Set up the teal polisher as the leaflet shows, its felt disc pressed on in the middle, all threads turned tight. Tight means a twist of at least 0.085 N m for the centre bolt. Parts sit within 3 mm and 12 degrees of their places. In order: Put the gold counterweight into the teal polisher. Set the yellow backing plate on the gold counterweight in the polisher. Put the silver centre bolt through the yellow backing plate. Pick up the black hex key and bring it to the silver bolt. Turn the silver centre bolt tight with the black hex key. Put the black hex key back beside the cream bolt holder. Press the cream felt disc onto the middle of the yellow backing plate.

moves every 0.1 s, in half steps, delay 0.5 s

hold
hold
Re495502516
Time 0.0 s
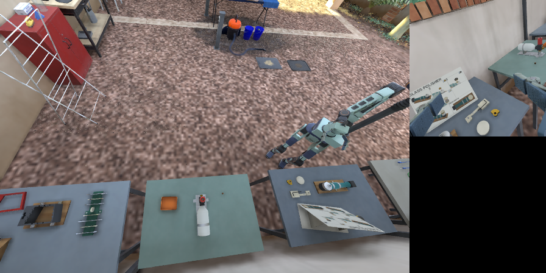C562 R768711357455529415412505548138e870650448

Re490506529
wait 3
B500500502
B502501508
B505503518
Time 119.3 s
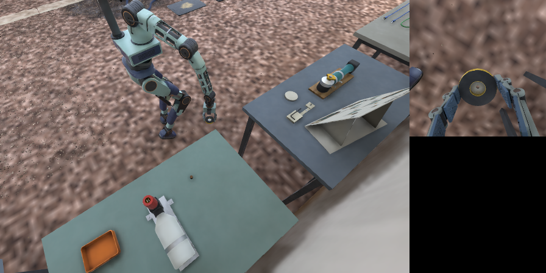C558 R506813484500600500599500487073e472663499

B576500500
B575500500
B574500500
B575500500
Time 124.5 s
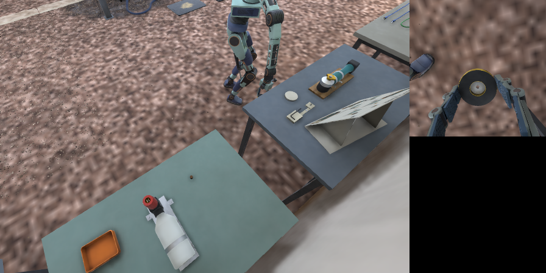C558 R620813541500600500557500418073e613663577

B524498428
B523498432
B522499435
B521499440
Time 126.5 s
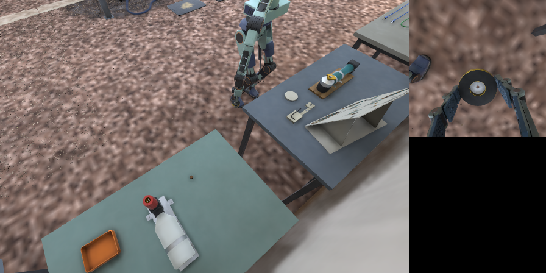C558 R561813527500600500488500401073e578663559

R582412532502492500500
R588418532502490498500
R592422535502490498500
R592422535502490498500
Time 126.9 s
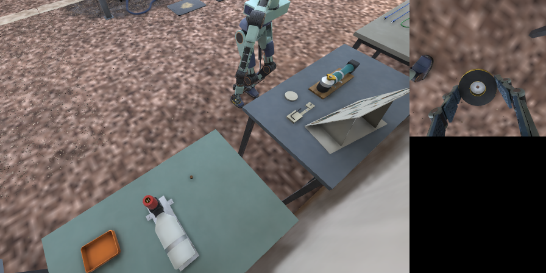C558 R564803528500600499489499401073e578653556

R596422535502488500500
R594424535502488500500
R594424535502488500500
R594424535502488498500
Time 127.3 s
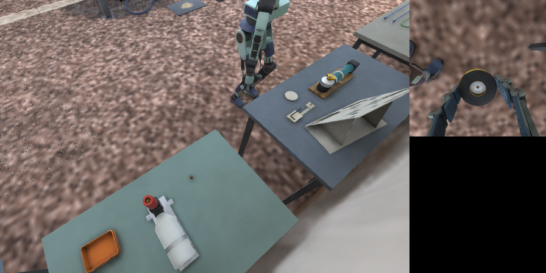C558 R582784535500600499496499400073e586630550

R592426535502486498500
R594424535502486500500
R596424535502486500500
R594426535502488500500
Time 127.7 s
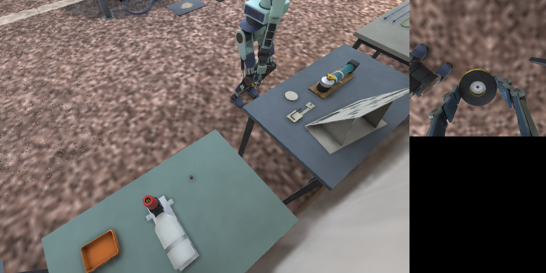C558 R603767543500600499505499400073e601611548

R594424535502486500500
R594424535500486500500
R596424535500486500500
R592426533502486500500
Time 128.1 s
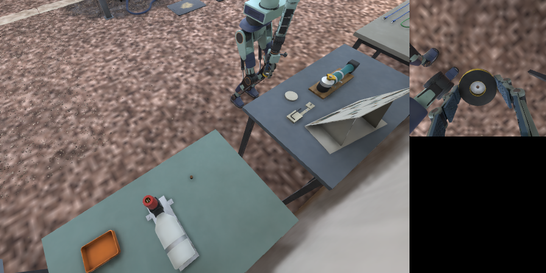C558 R623750551500600499515499401073e619594553

R594424533502486500500
R592426535500486500500e549444600
R594426533500486500500e537450601
R592426533500488500500
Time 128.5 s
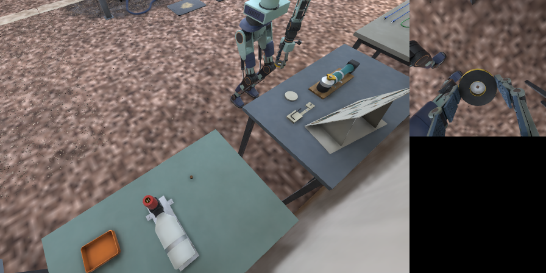C558 R643734559500600499525499403073e639578566

R596424533500488500500
R594426533500486500500
R596426533500486500500
R596426533500488500500
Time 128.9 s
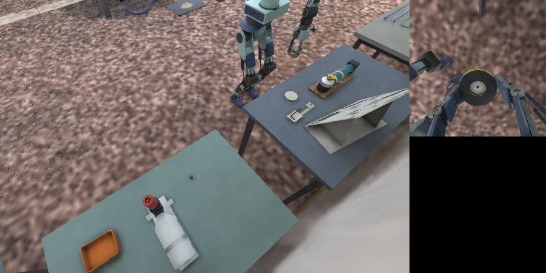C558 R664717567500600499535500406073e653564588

R596424535502488498500
R592426533502488498500
R594426533500488500500
R598424535500488500500
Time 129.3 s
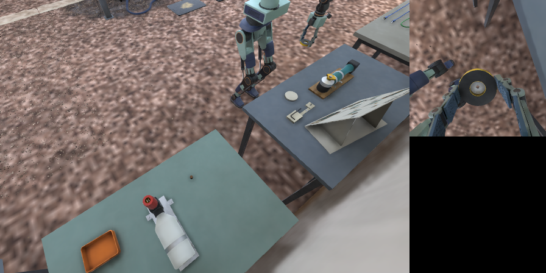C558 R685700574500600499544500410073e657556609

R598424535500488500500
R594426533500490498500
R590430533500492498500
R582438530500492500500
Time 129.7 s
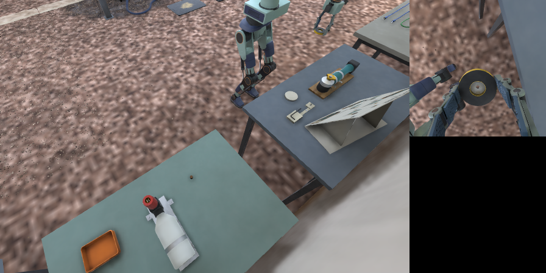C558 R705684582500600500552500415073e656552620

R567452523500494500500
R549466516500496498500
R524482508
R508494505
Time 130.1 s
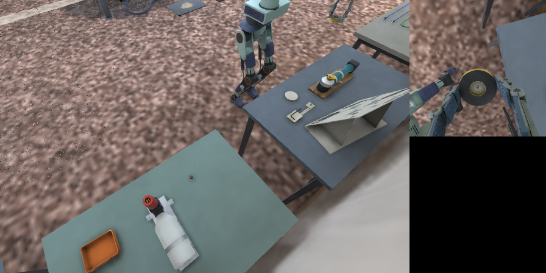C558 R726667590500600500559500419073e658553625

hold
R500500500
hold
B500499500
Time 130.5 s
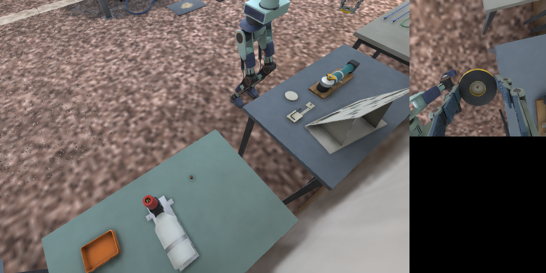C558 R739657595500600499562500421073e663555627

B501496500
B503493500
B504491499
B505489499
B506486499
B507483499
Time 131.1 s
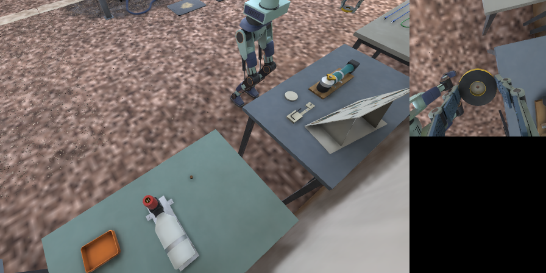C558 R739657595500600500562499421073e663555627

B508480499
B509479499
B510476499
B510474499
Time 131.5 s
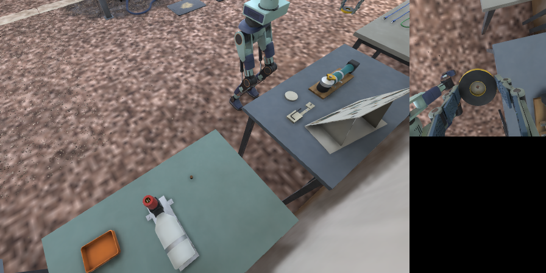C558 R737657591500600500562499421073e661555623

B511473499
B512471499
B513469498
B514466498
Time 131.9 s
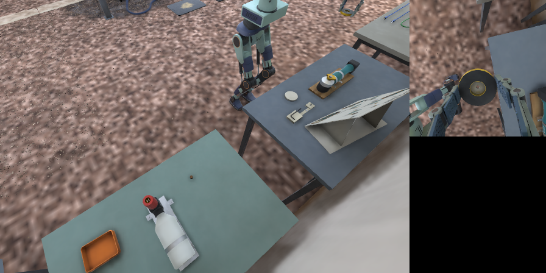C558 R732657583500600500561499421073e657555615

B514465498
B515464498
B515464498
B516462498
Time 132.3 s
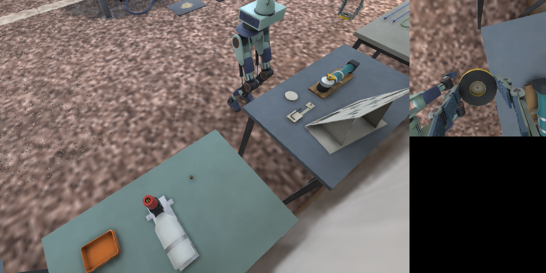C558 R726657572500600500561499421073e651555604

B516461498
B516460498
B516461499
B516460498
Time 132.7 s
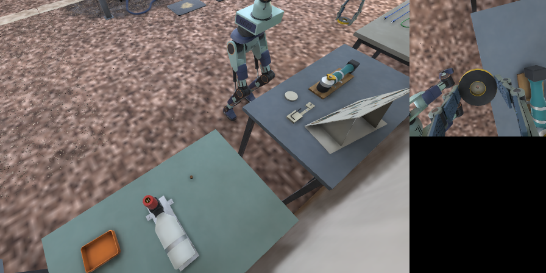C558 R718657557500600500561499421073e642555590

B516460498
B516460498
B517460498
B517461498
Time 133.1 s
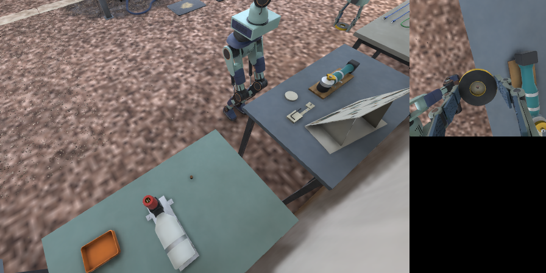C558 R708657540500600500560500420073e633555574

B516461498
B515461498
B515462498
R500500500 B515464498
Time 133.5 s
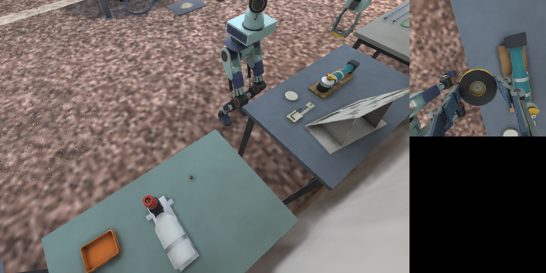C558 R698657524500600500560499420073e623555557

B514466499
B514467499
B513468498
B513470498
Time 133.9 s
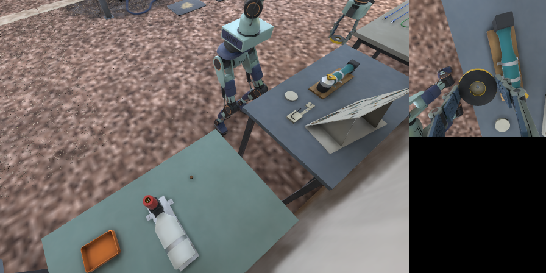C558 R689657507500600500559500419073e614555541

B511472499
B511474499
B510476499
B509478499
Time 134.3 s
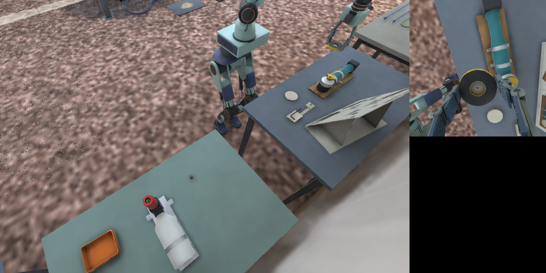C558 R680657493500600500559500419073e605555527

B508480499
B507483499
B506486499
B505488499
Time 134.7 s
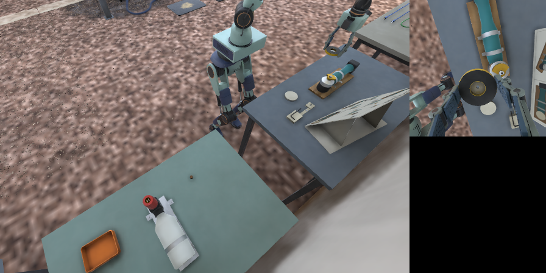C558 R672657480500600500559500419073e598555515

B504490499
B503493500
B502496500
hold
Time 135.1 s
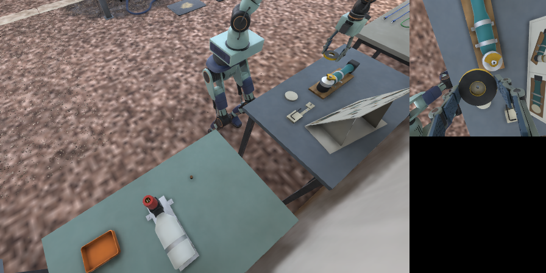C558 R667657472500600500558500419073e593555507

hold
hold
R515522493500520500500
R529546486500540500500
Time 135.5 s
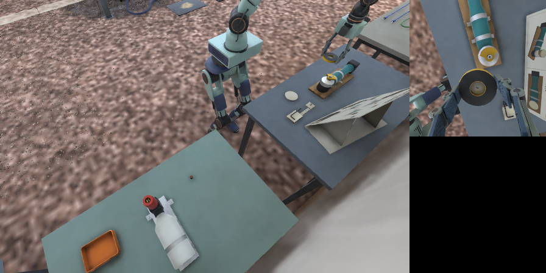C558 R665657467500600500558500419073e591555503

R539564481500556500500
R539564481500560500500
R527556486498548500500
R513546493498530498500
